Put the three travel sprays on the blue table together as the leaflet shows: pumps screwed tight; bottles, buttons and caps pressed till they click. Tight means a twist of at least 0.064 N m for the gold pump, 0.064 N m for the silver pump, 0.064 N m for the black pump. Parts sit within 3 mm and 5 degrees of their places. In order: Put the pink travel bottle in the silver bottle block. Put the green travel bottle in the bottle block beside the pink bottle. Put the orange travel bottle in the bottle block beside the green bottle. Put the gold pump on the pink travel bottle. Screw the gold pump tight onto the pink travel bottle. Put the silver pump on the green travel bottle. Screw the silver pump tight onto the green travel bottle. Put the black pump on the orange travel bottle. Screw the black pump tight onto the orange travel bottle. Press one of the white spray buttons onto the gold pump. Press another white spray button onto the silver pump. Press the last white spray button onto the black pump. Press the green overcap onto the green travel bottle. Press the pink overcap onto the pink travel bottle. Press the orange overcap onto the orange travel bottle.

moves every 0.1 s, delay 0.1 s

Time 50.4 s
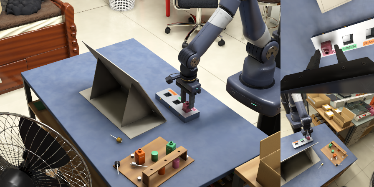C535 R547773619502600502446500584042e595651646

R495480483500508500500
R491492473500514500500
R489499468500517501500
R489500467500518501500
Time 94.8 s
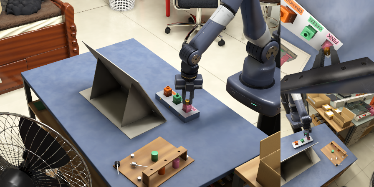C535 R547770619500600500600500491019e597650647

R501499500500552500500
R501499500500548500510
R500499500500529500508
R500499500500510500500
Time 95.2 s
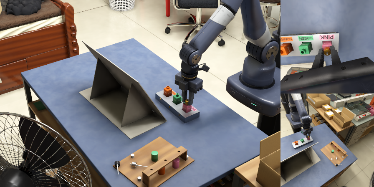C535 R547770619500600500569500428026e597650647

hold
R501499501500496500500
R501499501500478500500
R500500501500459500500
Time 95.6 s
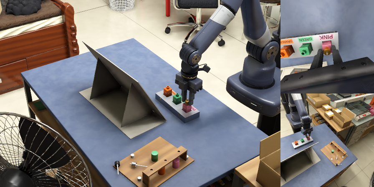C535 R547770619500600500571500430027e598650647

R500500500500450499500
R500499500499449499500
R500499501499449500500
R500500501499449500500
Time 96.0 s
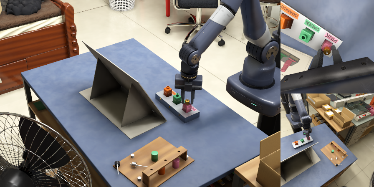C535 R547770619501600500600499496027e597650647

R500500500500448500500
R500500500500449500500
R501499501499449500500
R501499501499449500500
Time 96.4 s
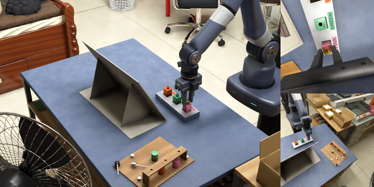C535 R547770619500600500574500568027e597650647

R500499501500448500500
R500500500500448500500
R500500500499449500500
R500500501499449500500
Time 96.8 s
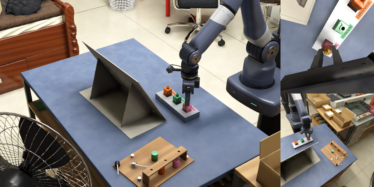C535 R547770619500600500504500600027e597650647

R500499501500448500500
R501499501500449500500
R501500500500449500500
R500500500500449500500
